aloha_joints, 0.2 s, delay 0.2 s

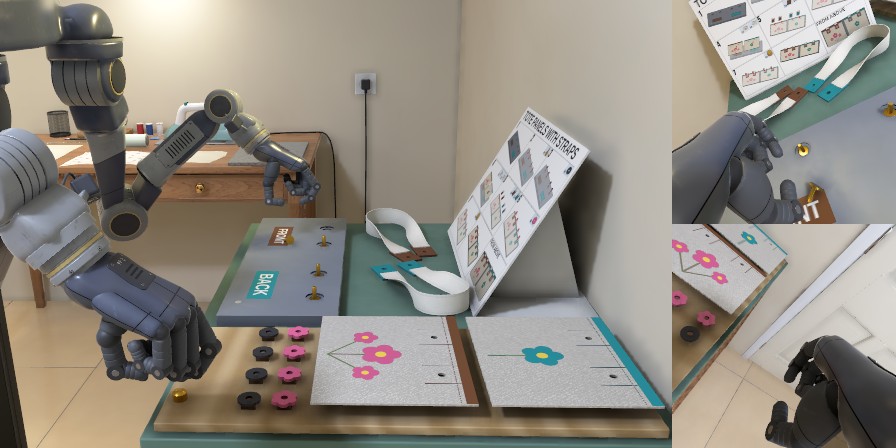R joints 79 34 -31 112 46 -106 -21, 372 -437 127, 0 0 -100, 100 0 0, 12, tips 17 27 106, 18 66 108, 6 43 74, -10 40 66, -22 39 60. L joints 85 23 -62 123 37 -89 4, 421 290 88, 9 -18 -98, -99 -7 -8, 16, tips 17 -25 106, 17 -68 107, 6 -44 74, -10 -40 66, -21 -39 59. Torso joints 532. Base. Camera 567 -1020 473, -5 95 -30, 100 4 -1
[1.480, 0.396, -1.079, 2.139, 0.651, -1.553, 0.074, 0.17, 0.017, -0.025, 0.106, 0.017, -0.068, 0.107, 0.006, -0.044, 0.074, -0.010, -0.040, 0.066, -0.021, -0.039, 0.059, 1.381, 0.600, -0.539, 1.961, 0.805, -1.852, -0.368, 0.13, 0.017, 0.027, 0.106, 0.018, 0.066, 0.108, 0.006, 0.043, 0.074, -0.010, 0.040, 0.066, -0.022, 0.039, 0.060, 0.532, 0.000, 0.000, 0.000]

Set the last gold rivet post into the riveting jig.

[1.557, 0.252, -1.123, 2.228, 0.435, -1.589, 0.263, 0.12, 0.017, -0.028, 0.105, 0.017, -0.063, 0.107, 0.006, -0.044, 0.074, -0.010, -0.040, 0.066, -0.021, -0.039, 0.059, 1.380, 0.601, -0.539, 1.960, 0.805, -1.853, -0.367, 0.13, 0.017, 0.027, 0.106, 0.018, 0.066, 0.108, 0.006, 0.044, 0.074, -0.010, 0.040, 0.065, -0.021, 0.039, 0.060, 0.531, 0.000, 0.000, 0.000]
